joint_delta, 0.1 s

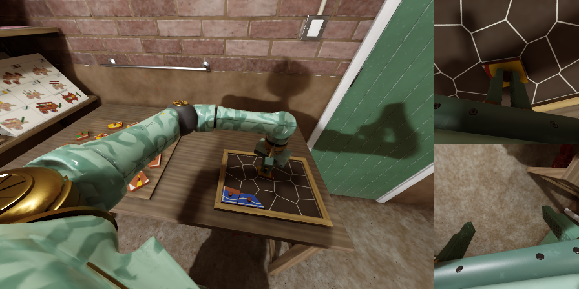R joints 103 79 -75 122 -128 130 -157, 402 -364 1000, 1 1 -100, 42 91 1, 110. L joints 92 23 -90 79 114 -102 85, 570 111 836, 0 0 -100, 7 100 0, 12. Torso joints 246. Base. Head 37 42. Camera 173 50 1287, 59 45 -67, 60 -80 0

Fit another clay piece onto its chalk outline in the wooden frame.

L500501500501501499500520 B500500500
